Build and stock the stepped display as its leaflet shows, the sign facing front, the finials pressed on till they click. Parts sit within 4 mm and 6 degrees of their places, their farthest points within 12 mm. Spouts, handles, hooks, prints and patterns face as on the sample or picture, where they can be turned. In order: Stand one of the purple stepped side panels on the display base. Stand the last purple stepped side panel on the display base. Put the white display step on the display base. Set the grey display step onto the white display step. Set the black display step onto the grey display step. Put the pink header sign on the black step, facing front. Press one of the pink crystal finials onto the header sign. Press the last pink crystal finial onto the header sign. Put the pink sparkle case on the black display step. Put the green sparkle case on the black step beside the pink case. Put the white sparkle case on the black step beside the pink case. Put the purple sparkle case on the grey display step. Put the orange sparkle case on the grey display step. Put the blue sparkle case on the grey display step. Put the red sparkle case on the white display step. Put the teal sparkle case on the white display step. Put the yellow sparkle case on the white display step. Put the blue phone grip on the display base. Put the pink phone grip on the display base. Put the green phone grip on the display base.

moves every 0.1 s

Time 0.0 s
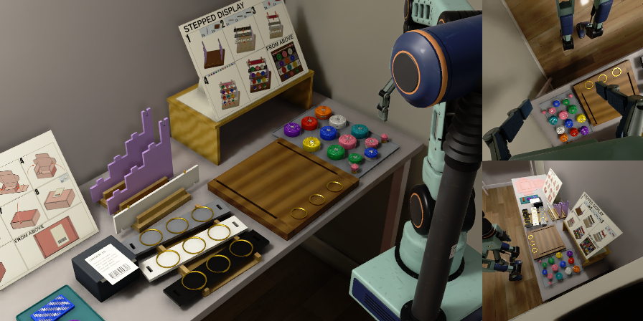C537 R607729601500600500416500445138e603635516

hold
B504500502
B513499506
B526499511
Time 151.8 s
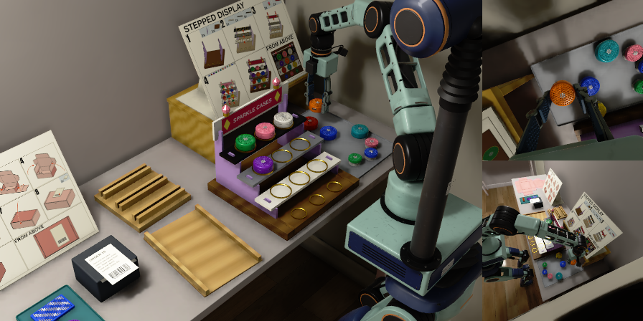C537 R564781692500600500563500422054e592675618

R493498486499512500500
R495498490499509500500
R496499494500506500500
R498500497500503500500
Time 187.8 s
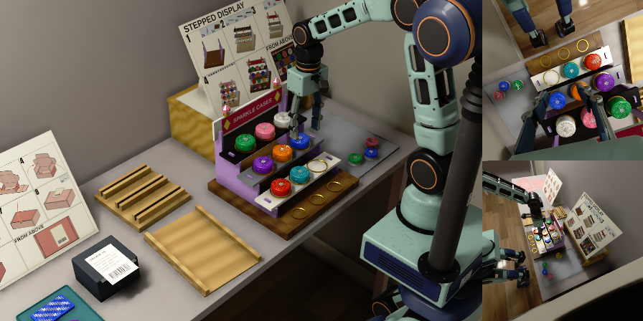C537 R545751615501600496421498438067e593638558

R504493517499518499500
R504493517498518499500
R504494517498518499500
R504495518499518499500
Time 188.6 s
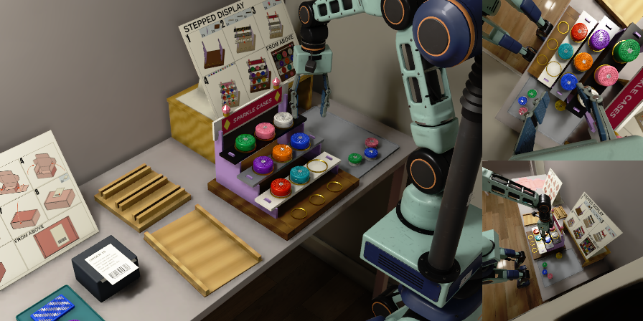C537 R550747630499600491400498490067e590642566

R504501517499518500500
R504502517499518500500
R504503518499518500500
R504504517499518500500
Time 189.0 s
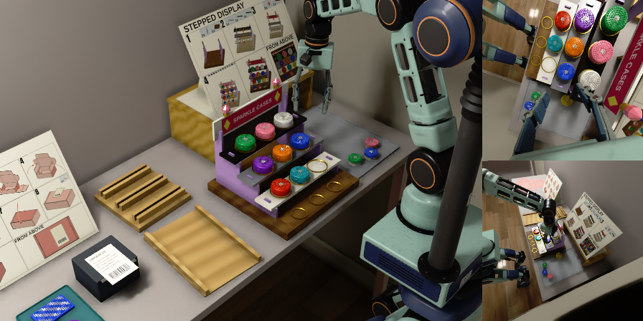C537 R552748639496599489402499522067e588644571

R504506517499518500500
R504507517499518501500
R504508518499518501500
R504509517498519501500
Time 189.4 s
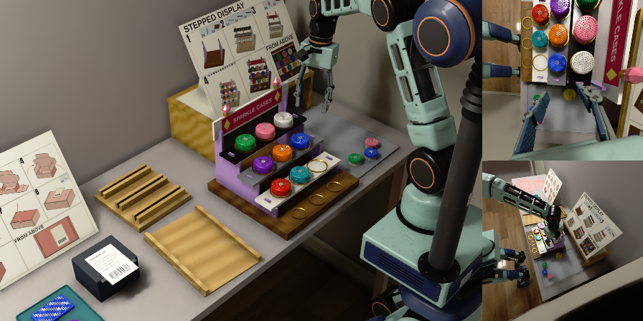C537 R553751645493599489411498545067e586647576

R504511517499519501500
R504513518499518501500e500509514
R504516518499518501500e500510515
R504521518499518500500
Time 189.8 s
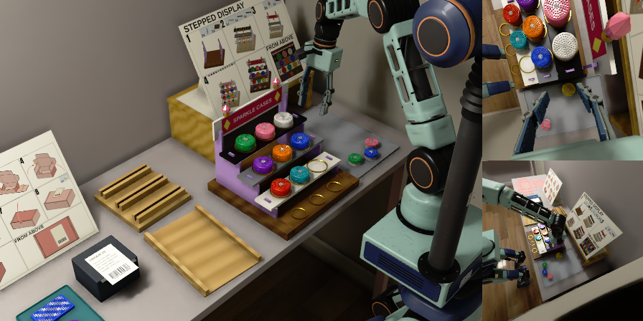C537 R556758654488599489429499571067e586652583

R504526517499518500500
R503536515499515501500
R503545512500512501500
R502546506500507500500
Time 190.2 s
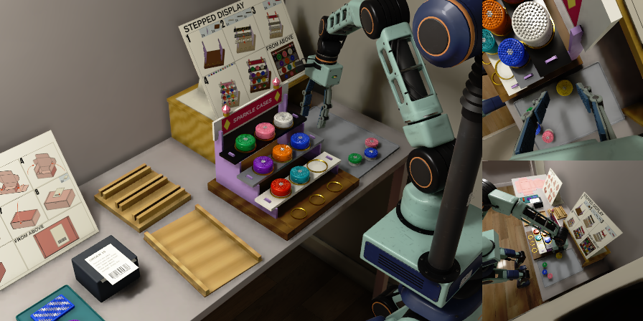C537 R557774660485598490445500584067e583659591

R501541502
R500531500
R500520500501500500500
R500509500
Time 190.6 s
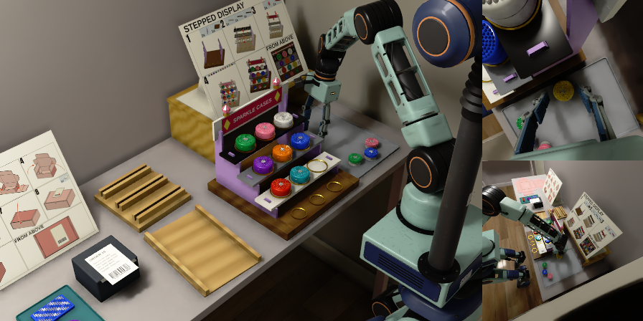C537 R557786660485598490446500584067e581665596

hold
hold
hold
hold
R500506500
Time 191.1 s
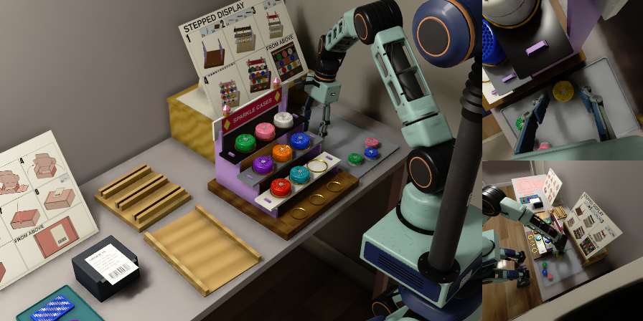C537 R557786660485598491446500584067e581665596

R500512500
R500516500
R501517501
R501515501
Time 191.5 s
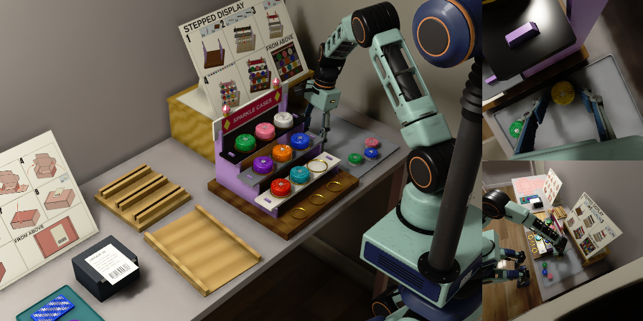C537 R557793660485598491446500584067e581668599

R500510500
hold
R500501500
hold
R500500500500500499483
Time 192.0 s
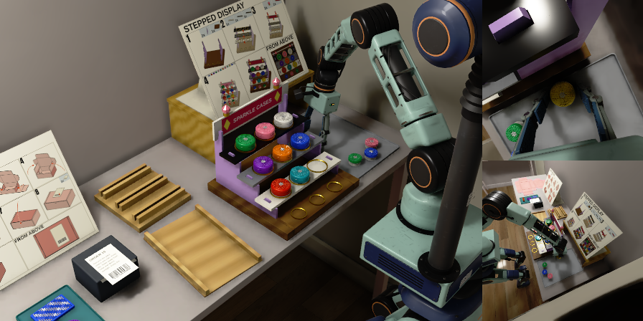C537 R557795660485598491446500584067e580670600

hold
hold
hold
hold
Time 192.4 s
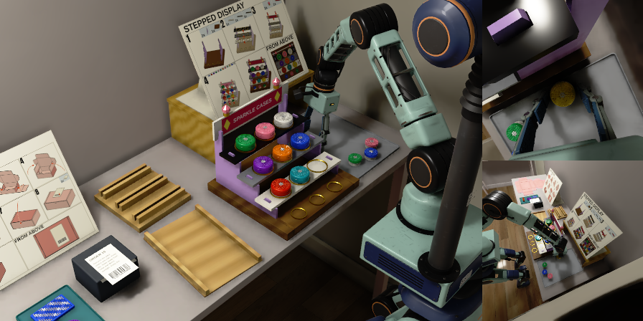C537 R557795660486599491446500584067e580670600

hold
hold
hold
hold
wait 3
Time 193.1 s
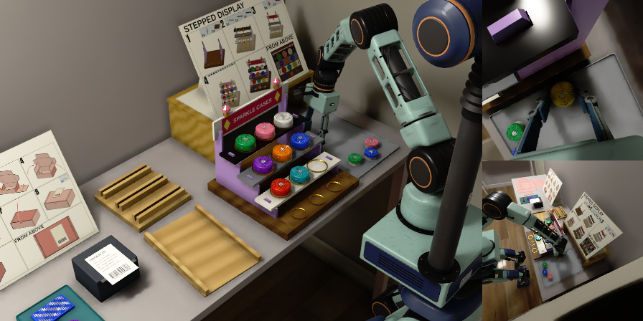C537 R557795660486599491446500584053e580670600

R500492500
R500482500
R500471500
R500465499500499501500
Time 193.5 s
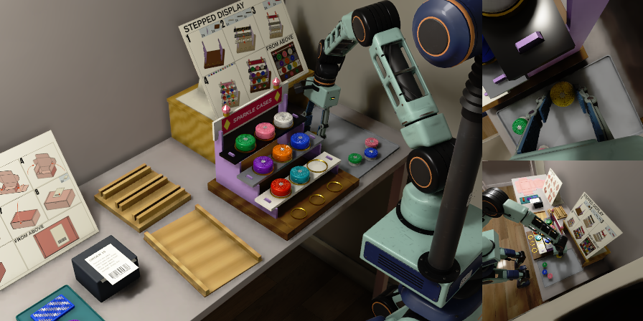C537 R557788660486599491446500584053e581666597

R504460496500496501500
R509460493500492500500
R513468490499488499500
R515477488499484499500
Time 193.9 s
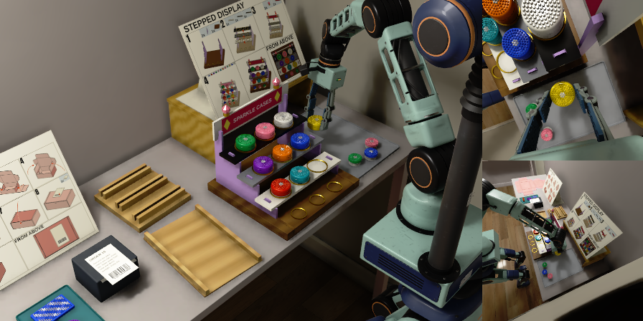C537 R560772657487599490437499578053e585658590

R517485487499482500500
R518490486499483500500
R518494486500483500500
R518497486500482500500
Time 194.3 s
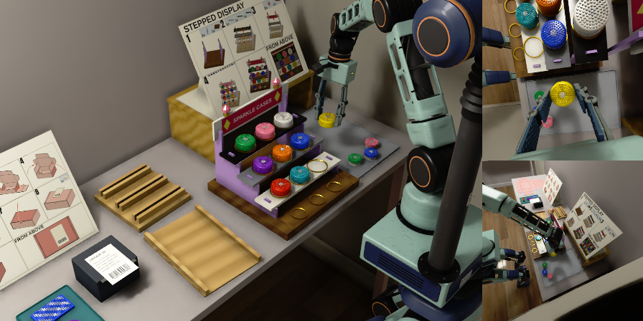C537 R568767651490599486419500558053e590653586

R517498486500482500500
R515499487499482499500
R513499486499482499500
R511499486500482500500
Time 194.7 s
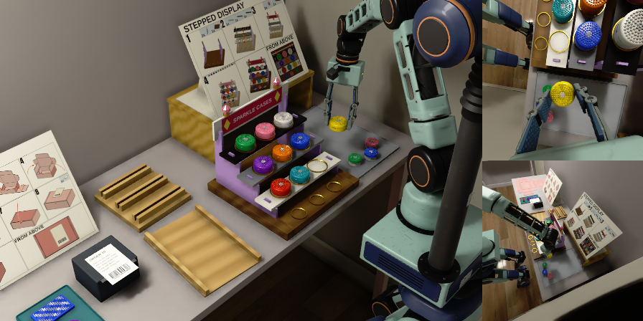C537 R575766645494599484406500534053e593650583

R510498486500482500500
R507499486499482500500
R504499487499483499500
R503499487500483499500
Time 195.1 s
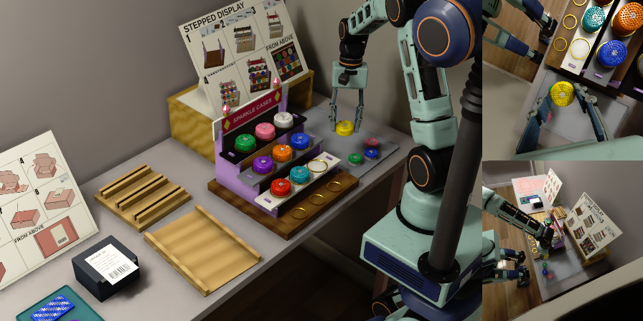C537 R578766639499599483400500507053e595647580

R500498487500482500500
R498498487500482500500
R496499487500483500500
R494499487500482500500
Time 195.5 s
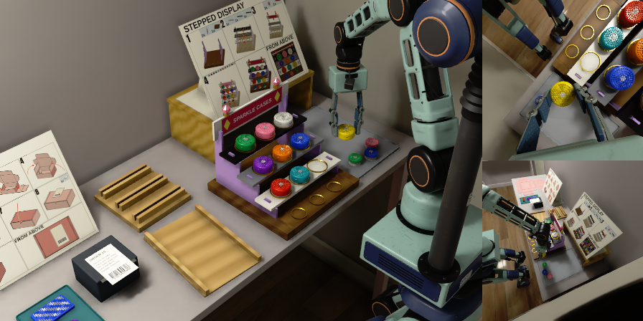C537 R577765633504599484402500480053e595645576

R491499487499482500500
R489499487499482500500
R487499487500482500500
R485498487500483500500
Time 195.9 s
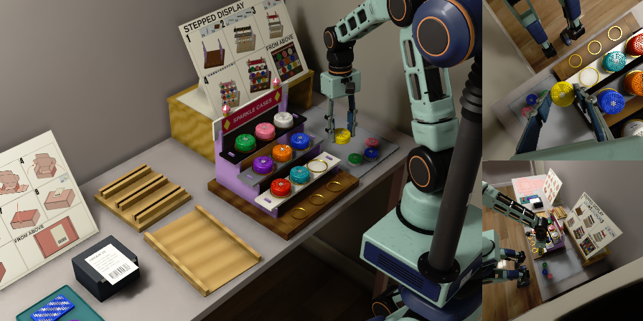C537 R572765628508599485411500454053e594643573

R483498487500483500500
R482499487500482500500
R482500487500482500500
R482501488500483500500
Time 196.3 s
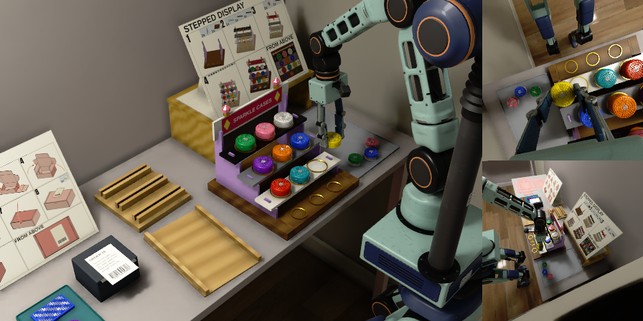C537 R565764622512599488427501432053e592643570

R482505488500483500500
R483510488500483500500
R486518491500487500500
R490522493500490501500
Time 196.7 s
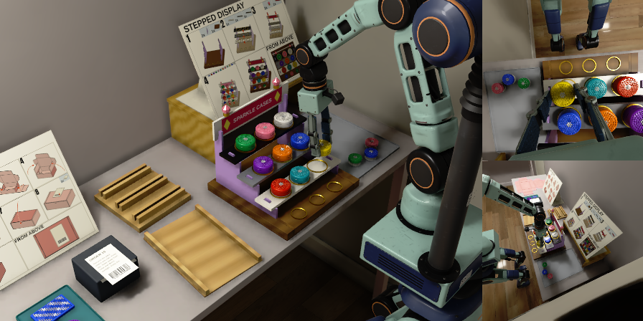C537 R557769618515598491445501417053e588644570

R494521496500494501500
R497516498500497500500
R499509500
R500503500
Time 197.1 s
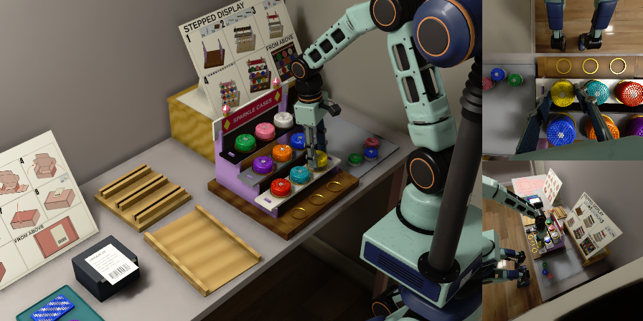C537 R555776616515598492450501413053e586646573

hold
hold
hold
R500504500
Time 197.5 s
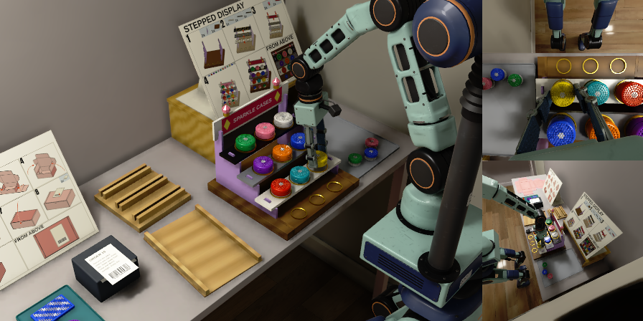C537 R555776616515599492450501413053e586646573

R501508501
R501508501
R500506500
hold
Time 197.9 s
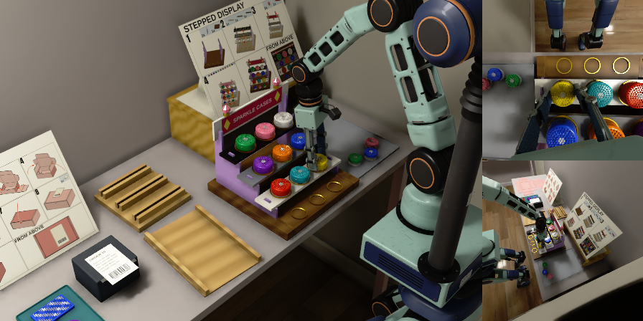C537 R556779617515599492450500413053e585647575

R500501500500500500510
R500501500
hold
hold
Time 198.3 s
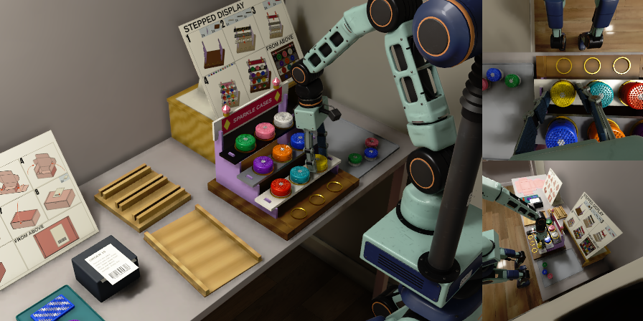C537 R556780616515599492450500413064e584647575

hold
hold
R500492500
R500484500500500500483
R500478500
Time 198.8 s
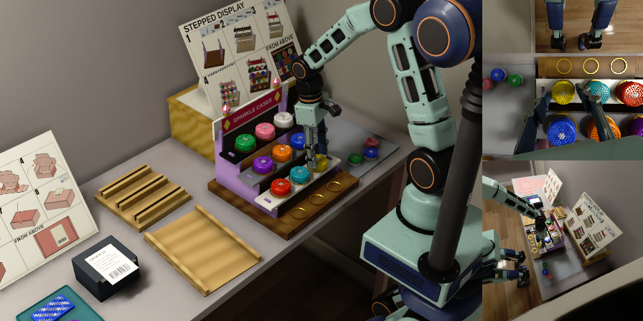C537 R556775617515599492450501413062e586646573

R501476502500501501500
R505477507500503501500
R511482513500505501500
R517493522501508502500
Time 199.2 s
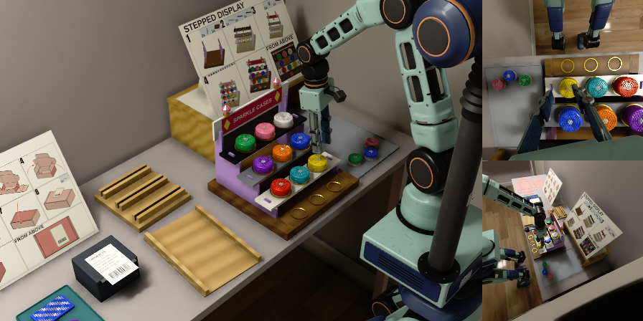C537 R559766621513599492445500416047e590643570

R523502529502511502500
R529507533502514503500
R533509533503516503500
R538509532504516503500
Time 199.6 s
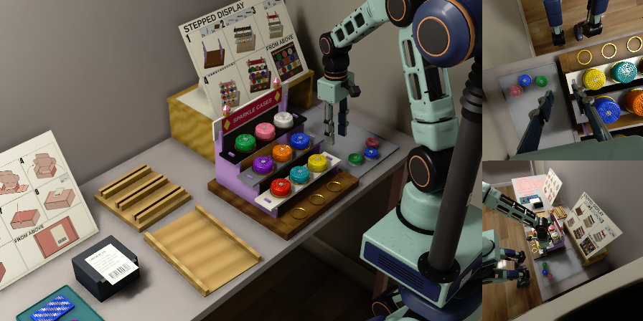C537 R572769634507600493428500430047e594645575

R540509528504516503500
R543509524503516503500
R543510519503515502500
R540513515504514502500
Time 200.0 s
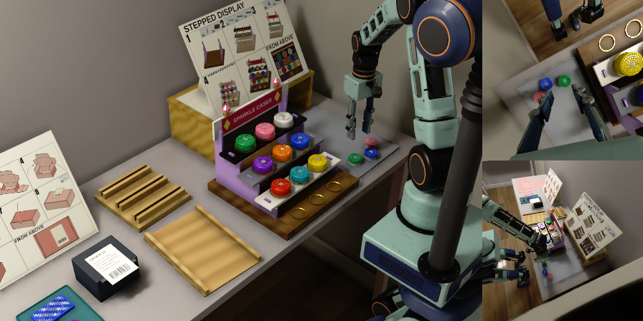C537 R591774644501600497414500449047e600646579

R537518512504512502500
R526524508502508501500
R515529504501505500500
R506525502
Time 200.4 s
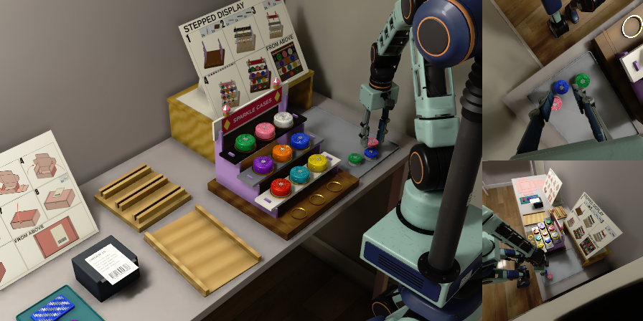C537 R601785647499600499409499459047e604650586

R502516501
R500508500
hold
hold
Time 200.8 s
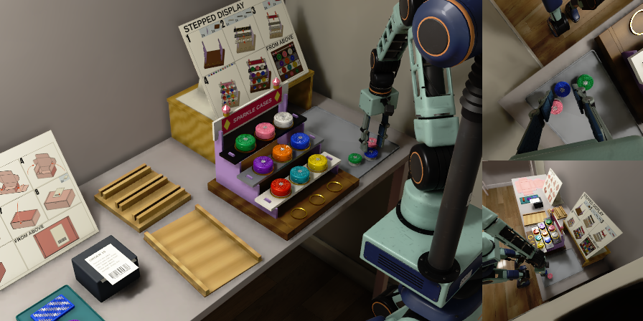C537 R601788647499600500409499459047e604652589

hold
hold
R500508501
R500517501501501500500e502508511
R500518501
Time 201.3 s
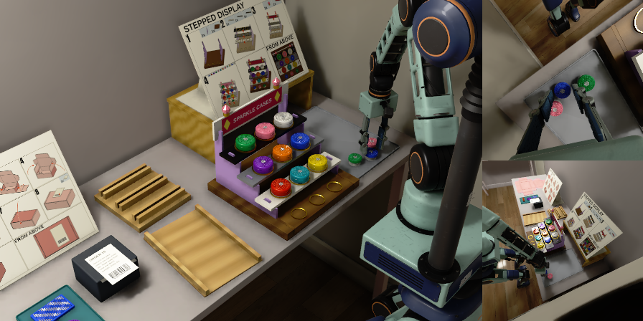C537 R601790647500600500409500459047e604653591

R500515500500500500500
R500508501
hold
hold
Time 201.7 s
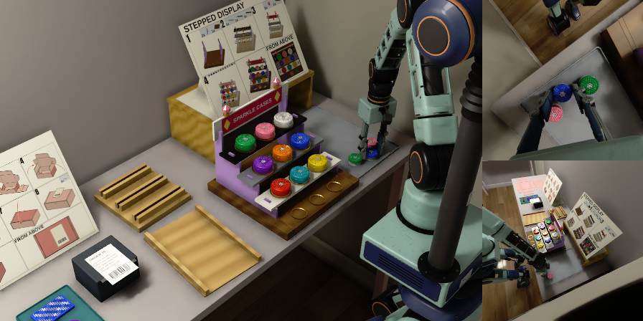C537 R601795647500600500409500459047e604655593

R500500499500500500490
hold
R500500500
hold
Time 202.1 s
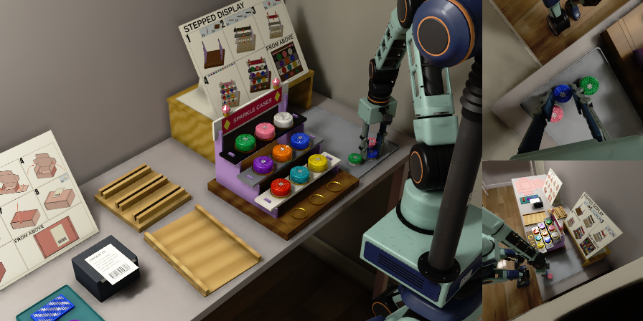C537 R601795647500600500409500459040e604655593

hold
R500500500500500500497
R500500500500500500497
R500500500500500500497
R500500500500500500497
R500500500500500500497
R500500500500500500497
R500500500500500500497
R500500500500500500497
hold
R500498500
R500491500
R500483499500500500497
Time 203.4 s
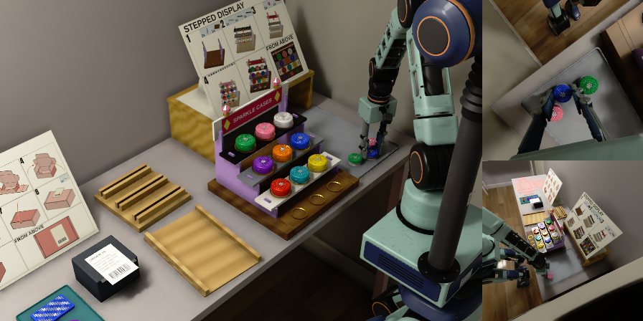C537 R601795647500600500409500459039e604655592

R498476494500499500497
R496474488
R492479476500498500497
R488487466500496500500
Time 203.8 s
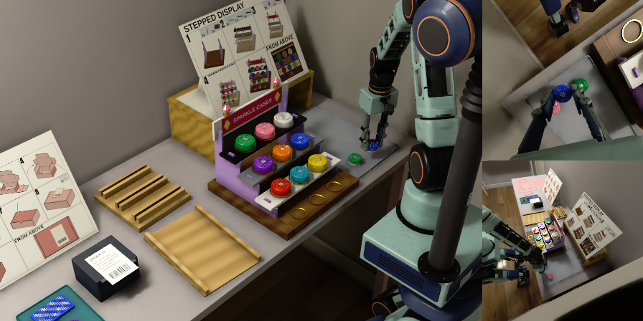C537 R599784642500600501409500458039e604647583

R484494458500495500500
R483498454499495500500
R480499452499495500500
R478499453499495500500
